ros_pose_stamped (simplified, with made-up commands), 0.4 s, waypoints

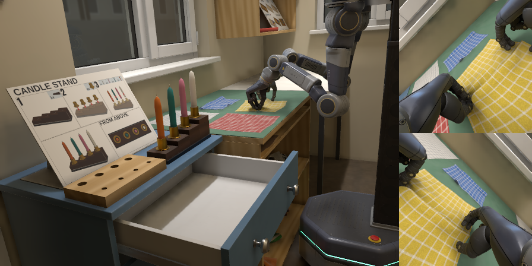R 459 -93 775, 0 0 -100, 99 15 0, 37, tips 15 20 124, 24 72 125, 6 71 125, -10 40 66, -21 39 60. L 449 101 774, 1 0 -100, -99 16 -1, 0, tips 16 -32 122, 21 -41 122, 5 -40 122, -10 -43 56, -22 -42 51. Base. Camera -57 1534 1121, 48 -83 -29, -88 -48 -8
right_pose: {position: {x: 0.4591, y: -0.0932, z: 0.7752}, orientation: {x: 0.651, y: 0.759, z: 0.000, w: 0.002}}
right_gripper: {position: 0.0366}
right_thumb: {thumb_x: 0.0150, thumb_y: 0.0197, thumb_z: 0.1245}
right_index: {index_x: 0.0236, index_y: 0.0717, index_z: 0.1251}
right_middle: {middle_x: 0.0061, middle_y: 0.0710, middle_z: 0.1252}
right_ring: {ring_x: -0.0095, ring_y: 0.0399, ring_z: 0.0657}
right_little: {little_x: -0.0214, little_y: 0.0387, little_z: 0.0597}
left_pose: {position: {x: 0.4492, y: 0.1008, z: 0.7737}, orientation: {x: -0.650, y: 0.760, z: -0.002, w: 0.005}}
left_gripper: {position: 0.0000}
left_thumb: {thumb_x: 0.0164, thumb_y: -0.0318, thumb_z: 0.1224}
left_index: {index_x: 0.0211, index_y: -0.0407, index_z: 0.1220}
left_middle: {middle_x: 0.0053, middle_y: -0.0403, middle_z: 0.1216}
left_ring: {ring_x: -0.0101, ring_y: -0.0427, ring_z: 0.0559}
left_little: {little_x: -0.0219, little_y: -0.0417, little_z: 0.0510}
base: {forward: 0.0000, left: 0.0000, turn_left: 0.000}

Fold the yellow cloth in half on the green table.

right_pose: {position: {x: 0.4599, y: -0.0932, z: 0.7727}, orientation: {x: 0.651, y: 0.759, z: 0.000, w: 0.003}}
right_gripper: {position: 0.0150}
right_thumb: {thumb_x: 0.0149, thumb_y: 0.0260, thumb_z: 0.1246}
right_index: {index_x: 0.0236, index_y: 0.0653, index_z: 0.1251}
right_middle: {middle_x: 0.0060, middle_y: 0.0631, middle_z: 0.1252}
right_ring: {ring_x: -0.0096, ring_y: 0.0398, ring_z: 0.0656}
right_little: {little_x: -0.0212, little_y: 0.0387, little_z: 0.0598}
left_pose: {position: {x: 0.4491, y: 0.1005, z: 0.7698}, orientation: {x: -0.650, y: 0.760, z: -0.001, w: 0.003}}
left_thumb: {thumb_x: 0.0181, thumb_y: -0.0546, thumb_z: 0.1136}
left_index: {index_x: 0.0184, index_y: -0.0324, index_z: 0.1174}
left_middle: {middle_x: 0.0045, middle_y: -0.0329, middle_z: 0.1177}
left_ring: {ring_x: -0.0106, ring_y: -0.0422, ring_z: 0.0564}
left_little: {little_x: -0.0213, little_y: -0.0409, little_z: 0.0513}
base: {forward: -0.0001, left: 0.0000, turn_left: 0.000}
